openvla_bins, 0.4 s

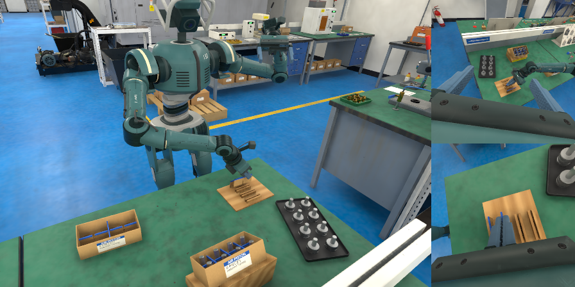R 128 127 1080, 48 58 66, 48 46 -75, 2. L 239 -333 1060, -2 86 -52, -100 -1 1, 110. Base. Camera 726, 4 -86 -51

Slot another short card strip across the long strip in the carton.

80 114 83 126 170 153 0 128 128 128 128 128 128 255 128 128 128
